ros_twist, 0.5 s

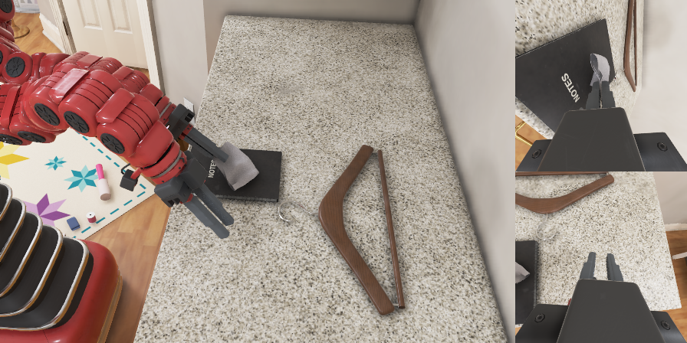R 749 -311 125, 58 -9 -81, -16 -99 -1, 17. L 708 -73 55, 81 -21 -54, 52 -14 84, 2. Camera 840 -814 757, -5 71 -70, 100 8 1

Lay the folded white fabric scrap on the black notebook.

right_twist: {linear: {x: 0.000, y: 0.000, z: 0.000}, angular: {x: 0.00, y: 0.00, z: 0.00}}
right_gripper: {position: 0.017}
left_twist: {linear: {x: -0.034, y: 0.016, z: -0.028}, angular: {x: 0.02, y: 0.06, z: 0.01}}
left_gripper: {position: 0.000}
